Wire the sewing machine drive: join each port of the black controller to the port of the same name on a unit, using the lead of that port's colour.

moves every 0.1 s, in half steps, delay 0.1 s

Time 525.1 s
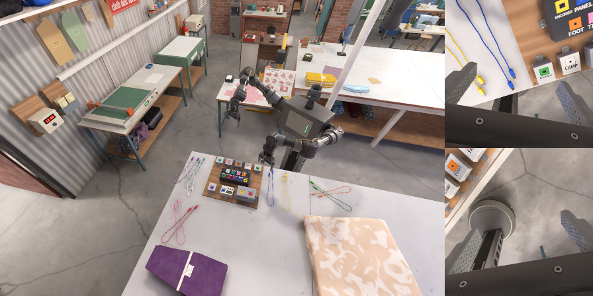C548 R522788581500600500434500575110e548701636 L582811481500600500433500575110e637734458

hold
B500500503
B500500511
B500500522
R502500496 L502500496 B500500534
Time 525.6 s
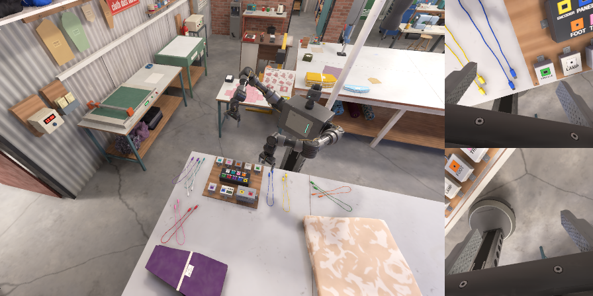C548 R522788579500600500432500573110e548701634 L584811480500600500432500573110e638734458

B500500544
R503498495 L504500495 B500500554
R503498495 B500500561
L503500499 B500500568
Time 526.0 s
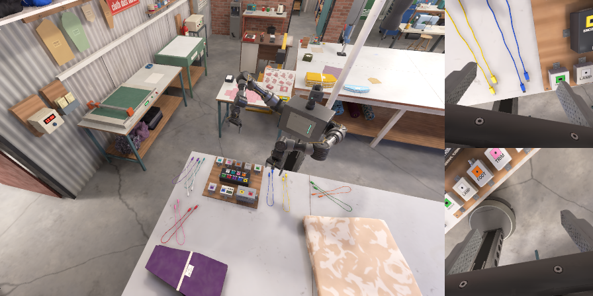C548 R523788556500600500423500563110e542701618 L598811467500600500423500563110e653734454

L503500499 B500500574
B500500577
B500500580
B500500581
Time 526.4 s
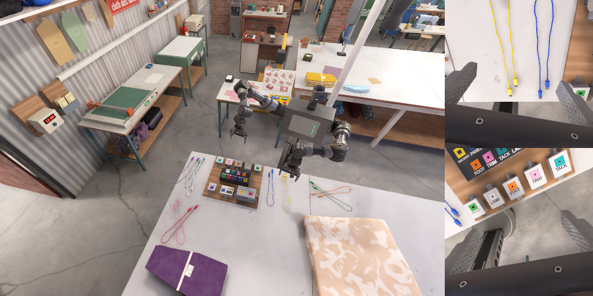C548 R531788523500600500411500545110e536701587 L624811452500600500411500545110e680734451

R503498499 B500500579
B500500577
B500500574
B500500569
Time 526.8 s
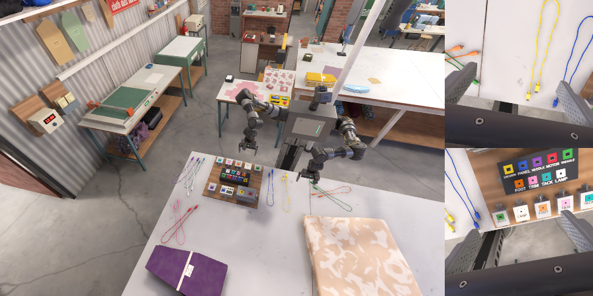C548 R548788490500600500403500523110e537701553 L655811443500600500403500523110e710734455

R499500502 B500500562
R499500502 B500500552
B500500543
R496500505 L496498503 B500500534
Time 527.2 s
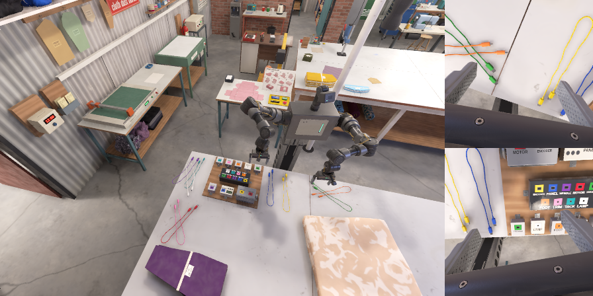C548 R566788468500600500400500505110e544701528 L679811441500600500400500505110e732734463

B500500523
B500500512
R496500503 L496500500
hold
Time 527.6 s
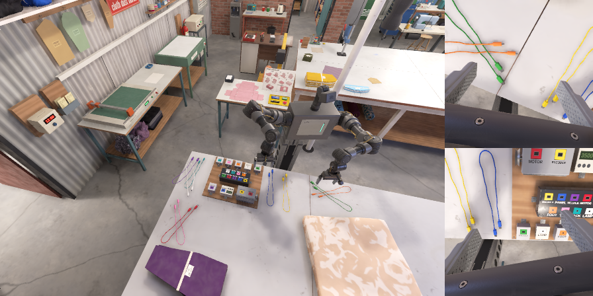C548 R572787462500600500400500499110e548701518 L687811441500600500400500499110e740734467

L497500501
hold
hold
R502500501497500501483
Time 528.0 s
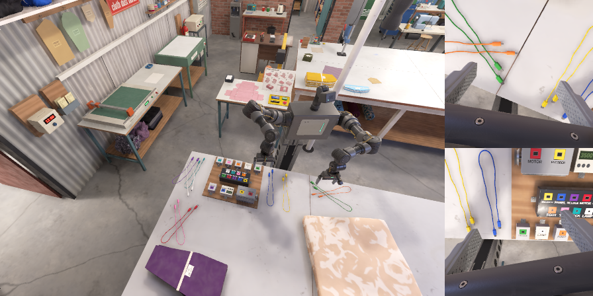C548 R571788463500600500400500500110e548701518 L686811441500600500400500499110e739734467

R494506504488494503500
R486514507473488505460
R475526510454480505465
R472534511441476503460
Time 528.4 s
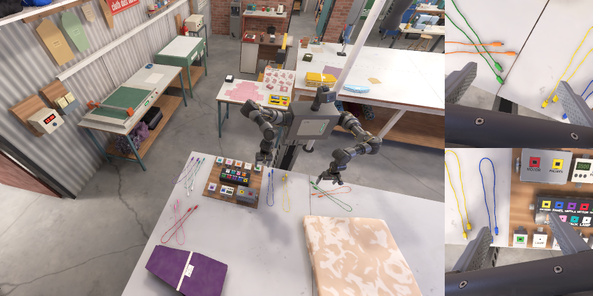C548 R570789463498599488400497495072e544703522 L686811441500600500400500499110e739734467

R477534511445482498467
R483530508459490494500e429606579
R488528503467496491500
R490528502469498490500
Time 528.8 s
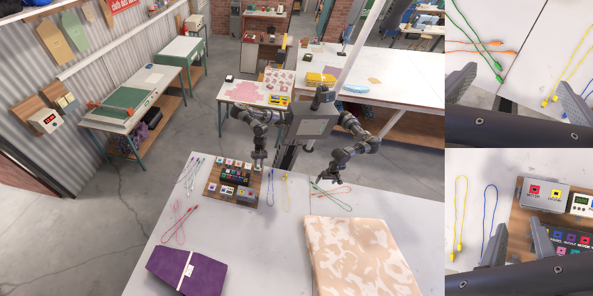C548 R565796465503590456401496485032e527721540 L685811442500600500400500499110e739734467

R492528503469498490495
R491532505471500486500e479740534
R492540503472506480500e508748530
R489546504474512476500e532718544
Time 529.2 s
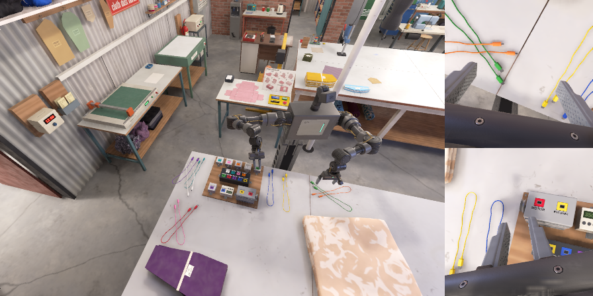C548 R564802465511578438401501484027e519758551 L686811441500600500400500499110e740734467

R489546504474516475500e546674566
R500562504477522469500e555644584
R513592502482534458500e566628593
R532616498501540452500
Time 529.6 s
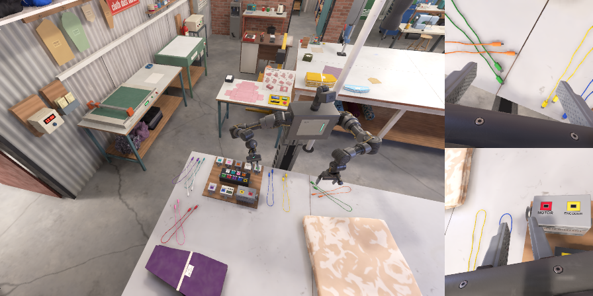C548 R563813466517564425402519495027e527795562 L686811441500600500400500499110e739734467

R558626494528532451500
R579610497550514460500
R578584513560494476500
R570558531561484487500
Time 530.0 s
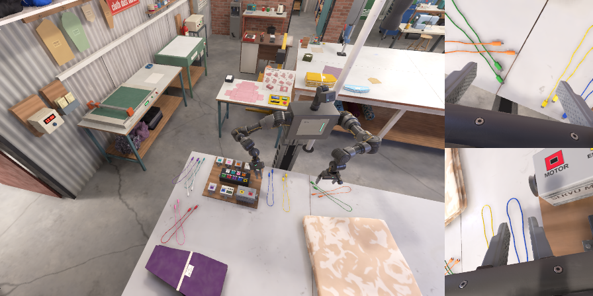C548 R575835465524572435413545518027e532806563 L686811441500600500400500499110e739734467

R555538542555480495500e475432393
R543522545549480499500e492452401
R533512542543480503500e498454411
R532510540542480505500e500444411
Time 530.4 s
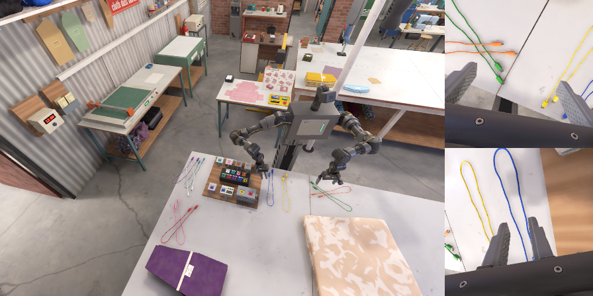C548 R585843472533589467412541523027e527794543 L686811441500600500400500499110e739734467

R532510540541482506500e502432412
R533510538542484505500e507436415
R534510540542484505500e517444413
R532510540542484505500e525454414
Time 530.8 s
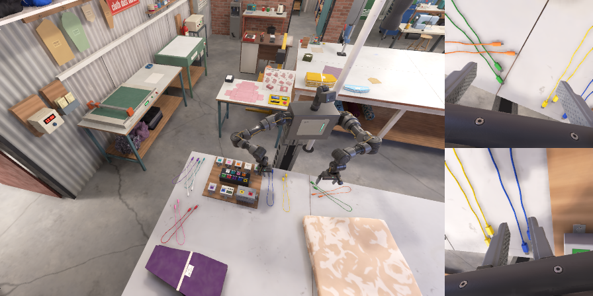C548 R592845480532595497408531522027e528783526 L686811441500600500400500499110e739734467

R539512548548482507500e540456402
R549516556558482508500e559458384
R556520564568482510500e584470369
R562520569578482513500e610488366
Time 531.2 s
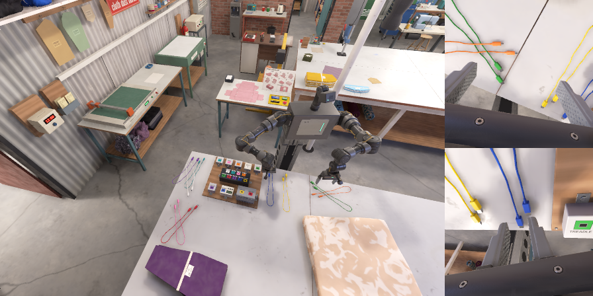C548 R600848490526591533404520520027e535774507 L686811441500600500400500499110e739734467

R563528572580484514500e625506376
R556552564570488511500e633530393
R541572548553494510500e621538422
R522570528529496505500e586532454
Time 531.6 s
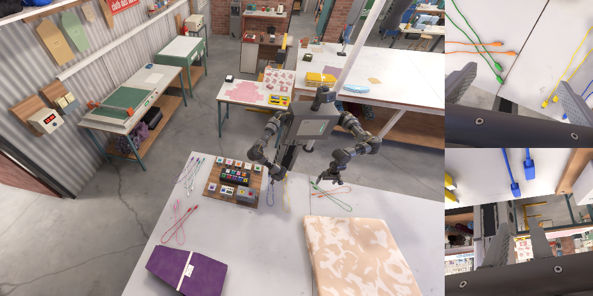C548 R612855502514565575401503516027e558775483 L686811441500600500400500499110e739734467

R507554512e545518479
R500530504e517508492
R499510502
hold
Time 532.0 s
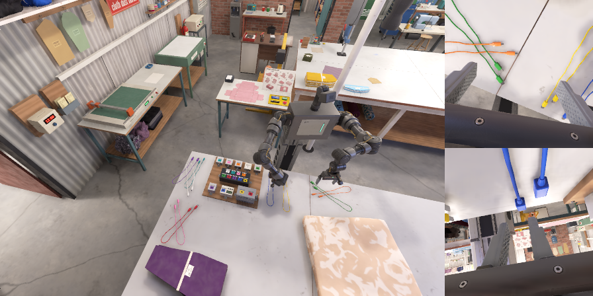C548 R614865504512559580401500515027e570779477 L686811441500600500400500499110e739734467

hold
hold
hold
R499508511502502501500
R498516523
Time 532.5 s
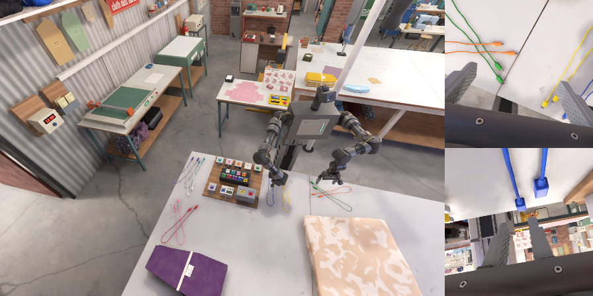C548 R614865505512559580401500515027e570779477 L686811441500600500400500499110e739734467

R497528534
R497532534500502500500
R499534526
R498528513500502500474
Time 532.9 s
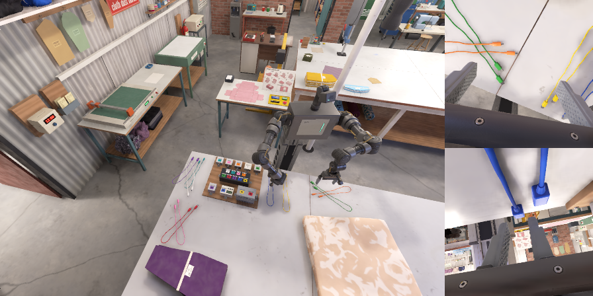C548 R613869510513558580401500517027e568783479 L686811441500600500400500499110e739734467

R501518503
hold
hold
hold
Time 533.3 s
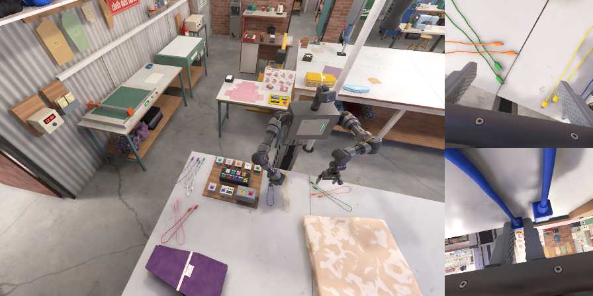C548 R613873511514558580402499517014e569786480 L686811441500600500400500499110e739734467

hold
R500496500
R500480500
R500456500498500499500
R495426497491500496500
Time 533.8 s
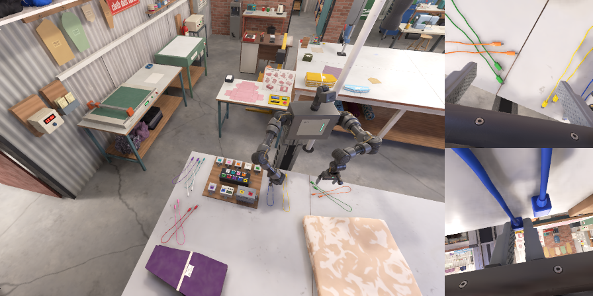C548 R613871511514559580402500517014e568785480 L686811441500600500400500499110e739734467

R486402493483500494500e428420526
R473384487468504487500e399398549
R460378481456506481500
R441384474447508481500
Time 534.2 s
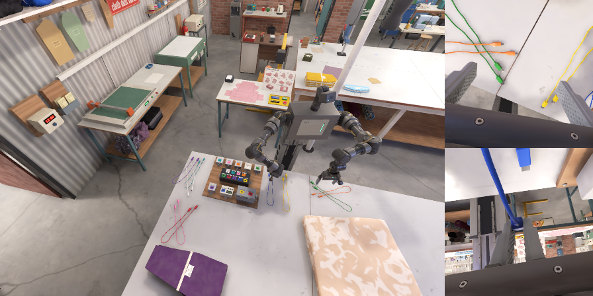C548 R610851509519570569402508518014e555771485 L686811441500600500400500499110e739734467

R422398468443508484500
R403422458443508490500
R388446451443508495500
R381472448446508501500
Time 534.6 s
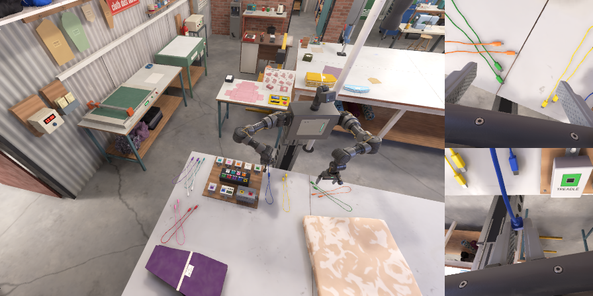C548 R594833502529588537405525517014e531754511 L686811441500600500400500499110e739734467

R377490446446510506500
R373508446446512512500
R374522449446512516500
R376532450446514521500
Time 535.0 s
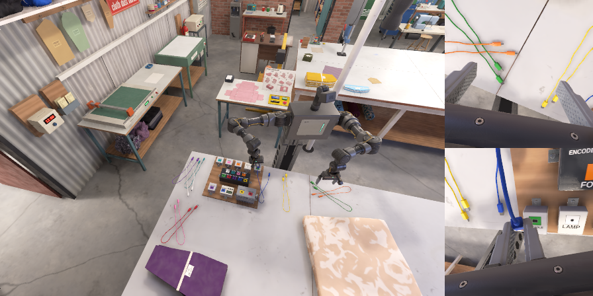C548 R570831492527596500405527514014e520755540 L686811441500600500400500499110e739734467

R377534451445516527500
R383522453443520537500e499526604 Le500500500
R394510457442524543500
R420524464451522539500
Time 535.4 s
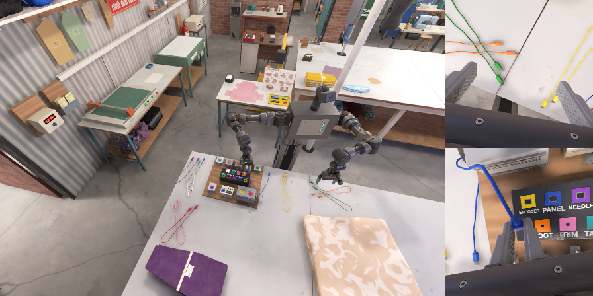C548 R547836482507592462402514517014e518759561 L686811441500600500400500499110e739734467

R440550478463516531500
R465558490480510519500
R481552498492504512500
R494532499
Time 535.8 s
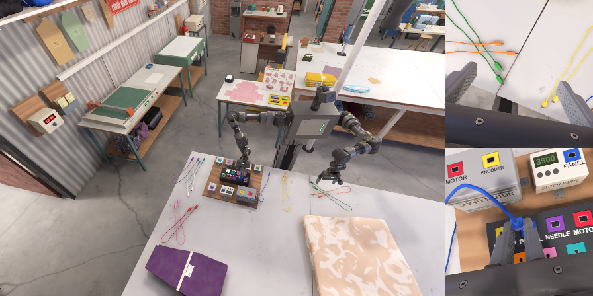C548 R537844478486581443403501525014e519762570 L686811441500600500400500499110e739734467

hold
hold
hold
R499502502
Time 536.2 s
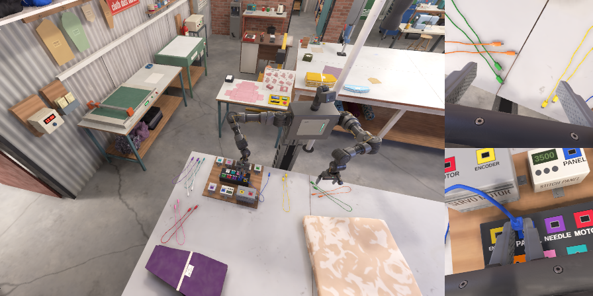C548 R536847478485581443403499525014e519762568 L686811441500600500400500499110e739734467

R497506505
R497508507
R496508509
R498508510
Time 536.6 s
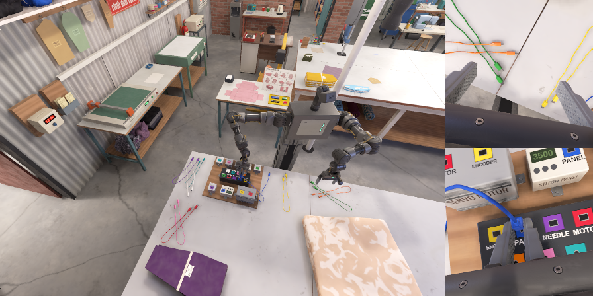C548 R536848479485581444403499524014e519762569 L686811441500600500400500499110e739734467

R498508510
R499510506e499494497
R499510502e498490490
R500512500
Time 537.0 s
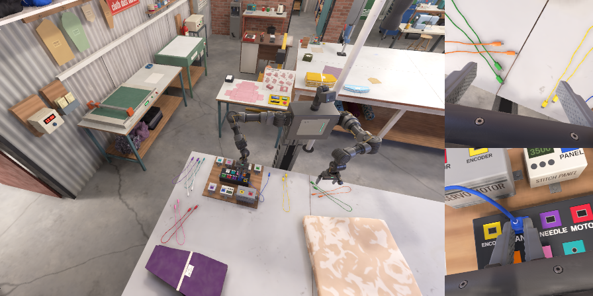C548 R535850481485581444403499525014e519762569 L686811441500600500400500499110e739734467

R501510498
R500510500
R501512503
R501514503
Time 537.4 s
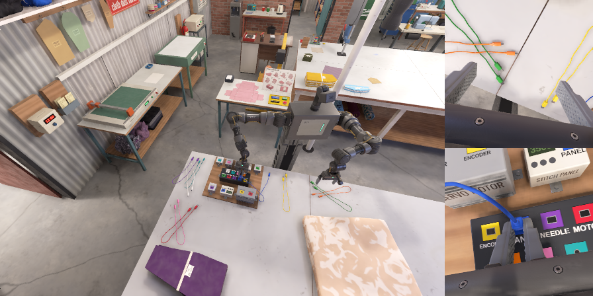C548 R535852480485581443403499525014e519761567 L686811441500600500400500499110e739734467

R501514503501500498500e500496487
R501516503e498494486
R501518503
R501520503
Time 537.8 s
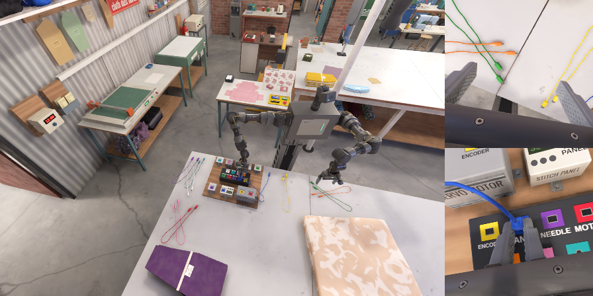C548 R535854480485580442403500525014e519760566 L686811441500600500400500499110e739734467

R501522503
R501522503
R501524503
R501526503
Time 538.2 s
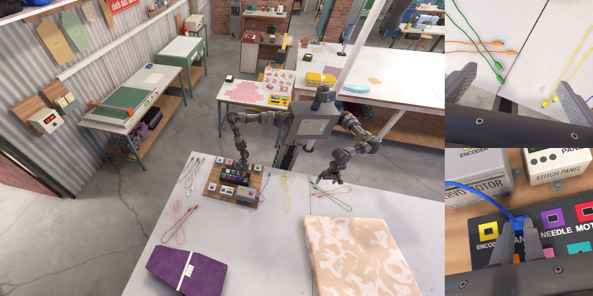C548 R535854480485580441403500525014e519760565 L686811442500600500400500499110e739734467

hold
R501522503
R501518503
R501512503
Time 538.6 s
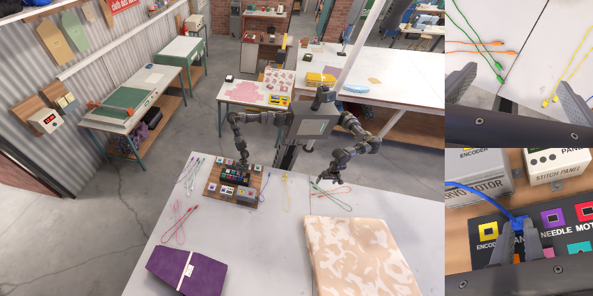C548 R535854480484579441403500526014e519760565 L686811442500600500400500499110e739734467

R501508503
R501502503
R501498503
R501496503
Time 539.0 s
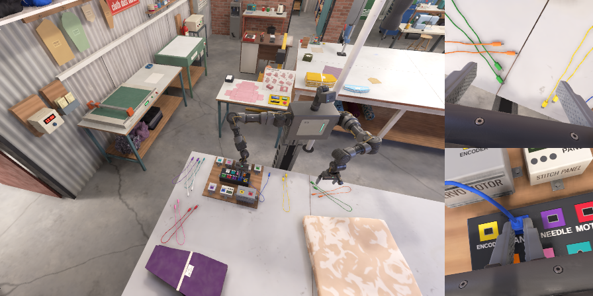C548 R535854480485581443403500525014e519760565 L686811441500600500400500499110e739734467

hold
hold
R501498503500500500513
R501496503
R503482512
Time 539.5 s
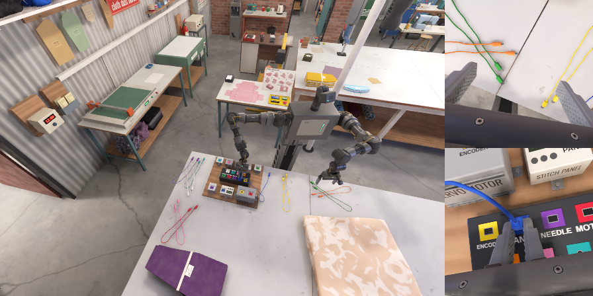C548 R535854480486581443403500525014e519760565 L686811441500600500400500499110e739734467

R504458520
R497426521
R497402516502500496500
R525402508515492483500
